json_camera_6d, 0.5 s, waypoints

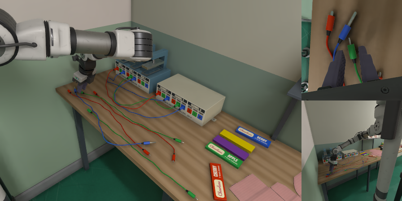R -348 -59 1084, -37 65 66, 45 -50 74, 23. Base. Camera 631, 6 -81 -58
{"arm": {"position": [-0.348, -0.059, 1.084], "rotation": [-0.814, -0.571, 0.104, 0.446, -0.500, 0.742], "gripper": 0.023}, "base": [0.000, 0.000, 0.000]}

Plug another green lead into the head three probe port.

{"arm": {"position": [-0.349, -0.049, 1.092], "rotation": [-0.814, -0.571, 0.104, 0.446, -0.501, 0.742], "gripper": 0.023}, "base": [0.000, 0.000, 0.000]}
